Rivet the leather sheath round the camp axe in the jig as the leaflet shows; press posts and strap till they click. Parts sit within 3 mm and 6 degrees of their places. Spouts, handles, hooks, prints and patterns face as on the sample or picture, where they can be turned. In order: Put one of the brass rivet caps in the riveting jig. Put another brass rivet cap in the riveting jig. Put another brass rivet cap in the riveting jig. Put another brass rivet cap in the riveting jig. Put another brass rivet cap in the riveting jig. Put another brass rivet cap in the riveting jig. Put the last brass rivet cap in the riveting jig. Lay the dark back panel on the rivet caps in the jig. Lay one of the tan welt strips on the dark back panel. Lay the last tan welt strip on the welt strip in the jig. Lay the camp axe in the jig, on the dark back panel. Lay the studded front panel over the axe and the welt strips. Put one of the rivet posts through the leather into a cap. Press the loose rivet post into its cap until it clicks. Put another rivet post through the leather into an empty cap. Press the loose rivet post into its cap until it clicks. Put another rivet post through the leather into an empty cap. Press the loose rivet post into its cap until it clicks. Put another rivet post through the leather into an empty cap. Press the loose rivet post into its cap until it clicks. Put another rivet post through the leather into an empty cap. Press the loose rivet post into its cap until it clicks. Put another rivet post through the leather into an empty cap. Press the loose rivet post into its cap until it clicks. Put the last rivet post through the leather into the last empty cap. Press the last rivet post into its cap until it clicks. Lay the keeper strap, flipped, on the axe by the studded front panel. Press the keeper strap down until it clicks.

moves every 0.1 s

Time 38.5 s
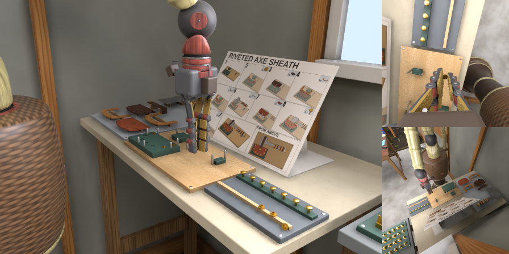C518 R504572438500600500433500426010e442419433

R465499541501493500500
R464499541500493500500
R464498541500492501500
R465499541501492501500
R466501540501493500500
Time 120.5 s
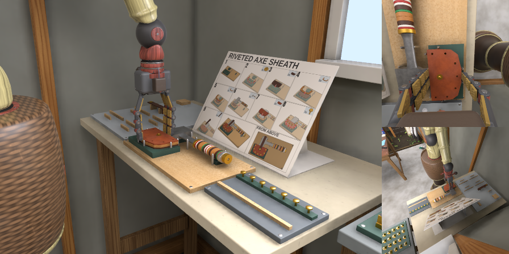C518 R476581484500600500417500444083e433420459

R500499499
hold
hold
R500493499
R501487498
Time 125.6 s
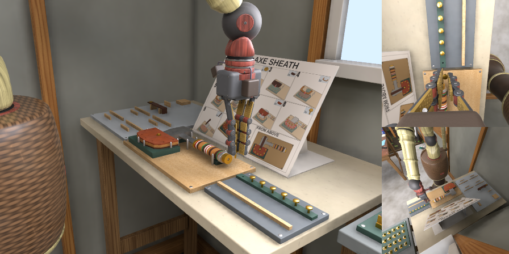C518 R527572436501600500417501444010e455428432

R458487530
R457493532
R456498533
R456498533
R455499532
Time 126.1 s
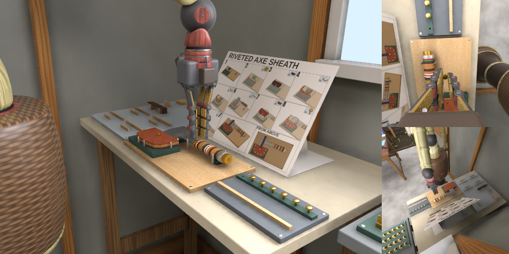C518 R504569454501600500417500444010e441419440

R455499532
R456498533
R456498533
R456499532
R457501531
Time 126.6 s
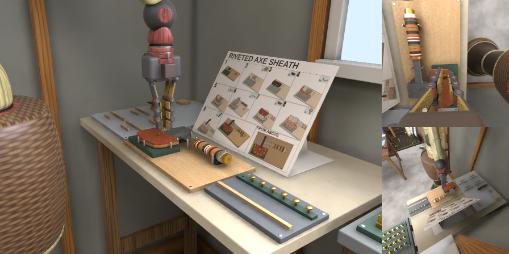C518 R483569470501600500417501444010e429413448

R462504527
R469508522
R481510514
R490510507
R497506502
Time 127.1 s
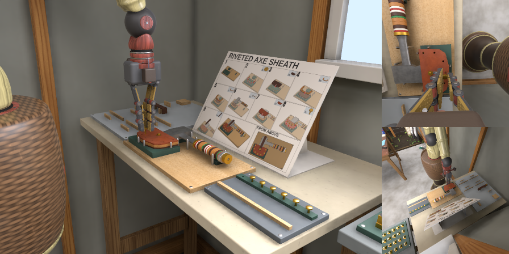C518 R469575480500600500417500444010e425414454

hold
hold
hold
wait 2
R500499499
R501499498
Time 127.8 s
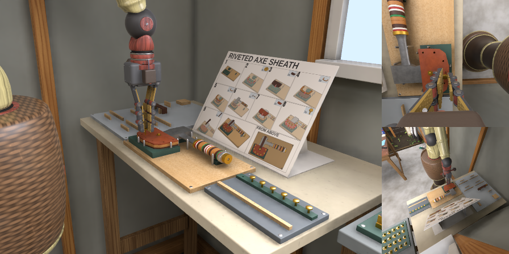C518 R469575480500600500417500444010e425415454

hold
hold
hold
R499501499
R498503498
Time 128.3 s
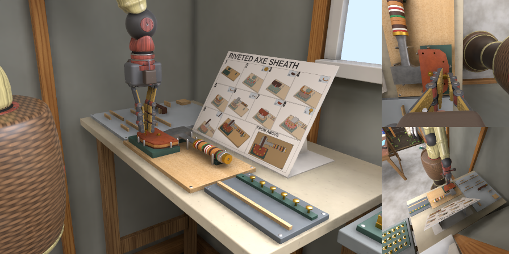C518 R470575480500600500417500444010e426415454

R499506498
R499508499
hold
R499501499
R500498499500500500500
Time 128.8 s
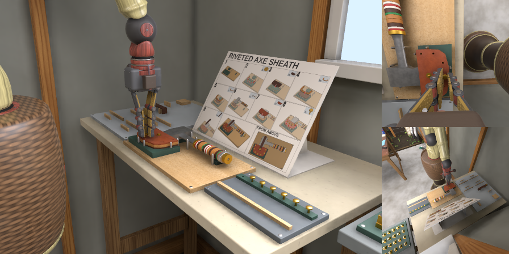C518 R469578480500600500417500444010e428417455

hold
hold
R499501499
R499502499500500500510
hold
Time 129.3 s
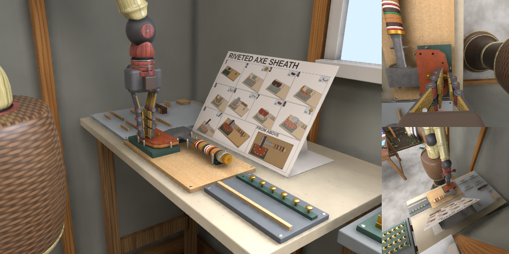C518 R469579480500600500417500444010e428417456

R500500499
hold
hold
hold
hold
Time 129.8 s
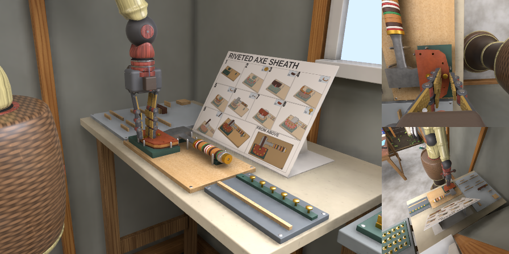C518 R469579480500600500417500444020e428417456

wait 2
R500496500
R501494501500500500480
R501494500
R500496499
R500497499
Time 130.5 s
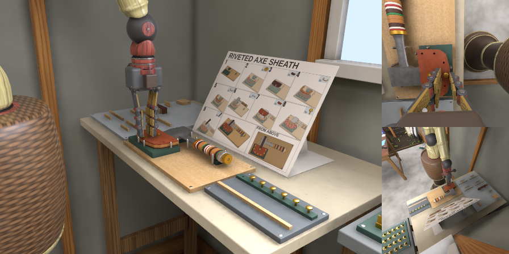C518 R470578480500600500417500444020e428417455

hold
hold
hold
hold
hold
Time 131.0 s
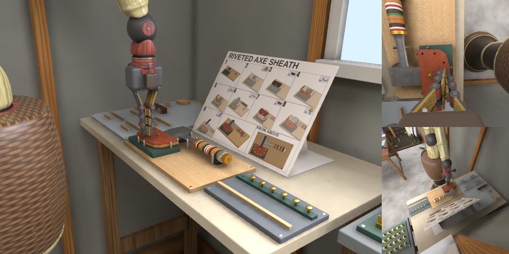C518 R470578480500600500417500444000e428416455

R499502499
R499506499
R499510499
R500511499
R499514499
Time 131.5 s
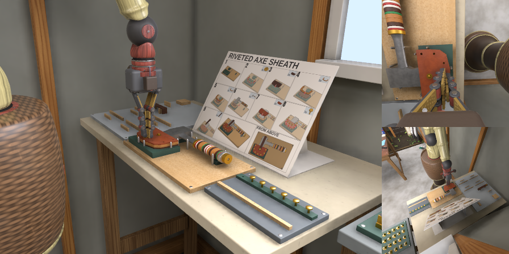C518 R470579480500600500417500444000e429418456

R499518499
hold
R499518499
hold
hold
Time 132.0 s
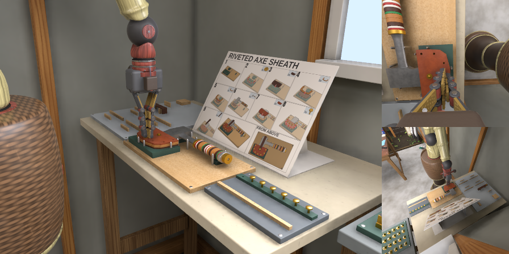C518 R470580480500600500417500444000e430418457

R499512498
R499505498
R501494496
R506483493501500500514
R516478484
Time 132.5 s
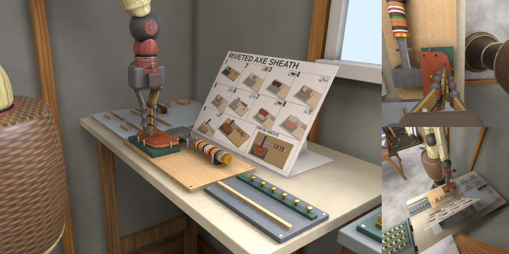C518 R472576479500600501417500444000e428416454

R526481475
R535489469
R541496466
R543499465
R542499465
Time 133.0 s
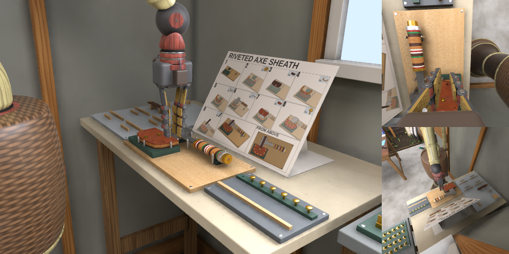C518 R492572462499600501417500444020e435416445

R541499466499500499500
R541499466
R541499465
R541499465
R541499466
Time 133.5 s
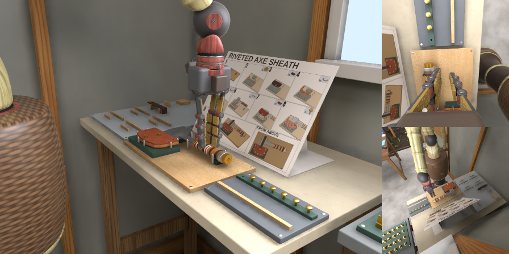C518 R515572443499600501417500444020e447422436

R542499467
R541501467
R539503468
R532509472
R525514479
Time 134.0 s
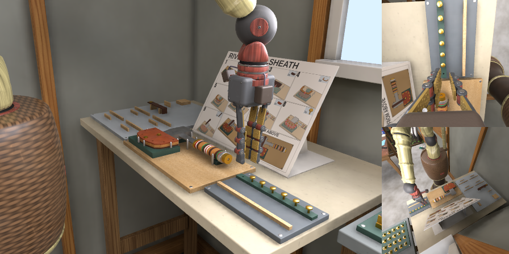C518 R535575427499600501417500444020e459431428

R513516488499500499500
R505513496
R500506500
hold
R498498500
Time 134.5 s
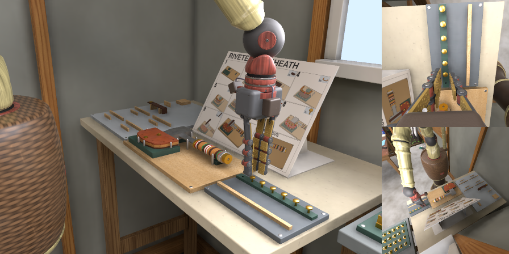C518 R538580425500600500417500444020e464437426

hold
hold
hold
Re505499502
R498498501
hold
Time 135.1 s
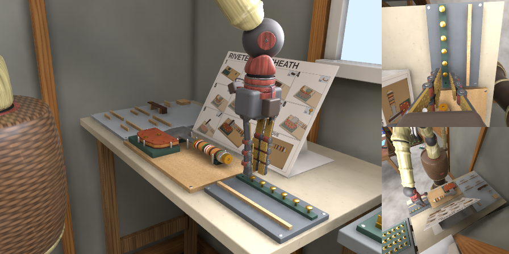C518 R538580425500600500417500444020e464436426

hold
hold
R498502500
R498506500
R498508500
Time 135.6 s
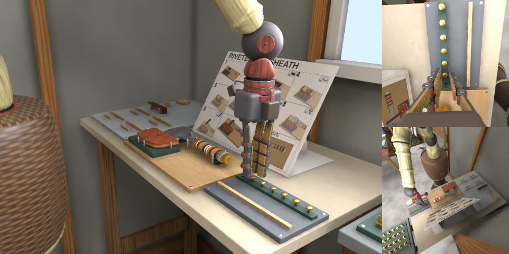C518 R537582425500600500417500444020e465437426

R499506500500500500488
R499503500
R499500501
R498499501500500499500
hold
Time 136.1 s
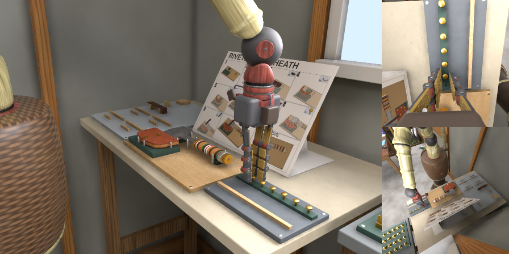C518 R537584425500600500417500444016e466439427

hold
hold
hold
R499498500500500500496
hold
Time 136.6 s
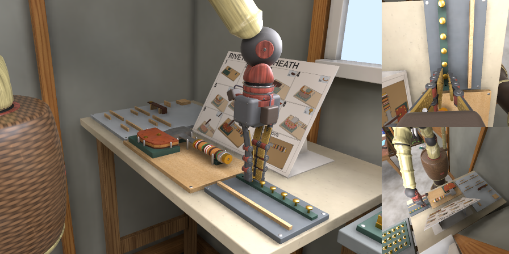C518 R538584425500600500417500444011e466439426

hold
R499492500
R498484500
R495474503
R488469508
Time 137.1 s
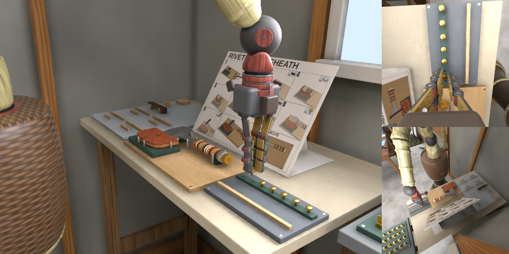C518 R537579425500600500417500444010e463435427

R478470517
R466477525
R459487530
R457494532
R456498533
